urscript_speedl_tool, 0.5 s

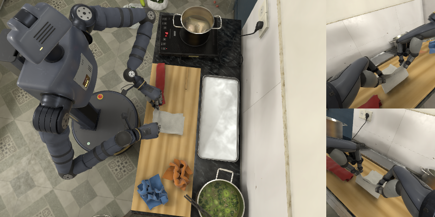R -33 1155 282, 20 91 37, 95 -27 14, 0, tips 15 37 126, 17 51 126, 6 44 68, -10 42 60, -21 40 55. L -23 1154 376, 26 85 -46, -85 43 31, 0, tips 15 -39 126, 17 -53 126, 6 -44 68, -10 -41 60, -22 -40 55. Base. Camera 2007, 1 95 31, 100 -1 0

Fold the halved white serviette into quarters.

speedl(in_tool([-0.021, 0.070, 0.003, 0.40, 0.06, 0.25]), a=5) # right
rq_move(255) # right
set_thumb([0.000, 0.000, 0.000]) # right
set_index([0.000, 0.000, 0.000]) # right
set_middle([0.000, 0.000, 0.000]) # right
set_ring([0.000, 0.000, 0.000]) # right
set_little([0.000, 0.000, 0.000]) # right
speedl(in_tool([-0.023, -0.067, 0.013, -0.24, 0.03, -0.18]), a=5) # left
rq_move(255) # left
set_thumb([0.000, 0.000, 0.000]) # left
set_index([0.000, 0.000, 0.000]) # left
set_middle([0.000, 0.000, 0.000]) # left
set_ring([0.000, 0.000, 0.000]) # left
set_little([0.000, 0.000, 0.000]) # left
set_base([0.000, 0.000, 0.000])
